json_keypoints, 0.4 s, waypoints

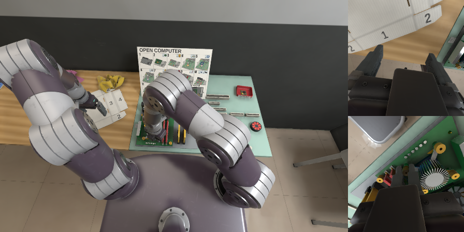R 287 108 45, -1 0 -100, 48 88 0, 14. L 369 426 152, 1 0 -100, 0 -100 0, 94. Base. Camera 8 6 809, 48 2 -88, 5 -100 0
{"right": {"points": [287.6, 108.3, 164.9, 278.7, 93.3, 44.9, 294.8, 123.0, 44.8]}, "left": {"points": [368.5, 425.4, 272.0, 369.3, 368.7, 151.9, 369.2, 482.7, 152.2]}, "base": [0.0, 0.0, 0.000]}

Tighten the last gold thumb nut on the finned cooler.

{"right": {"points": [286.8, 108.9, 165.1, 276.6, 106.5, 45.1, 296.4, 109.7, 45.1]}, "left": {"points": [367.9, 425.1, 272.1, 368.6, 368.4, 152.0, 368.6, 482.4, 152.3]}, "base": [0.1, 0.0, 0.000]}
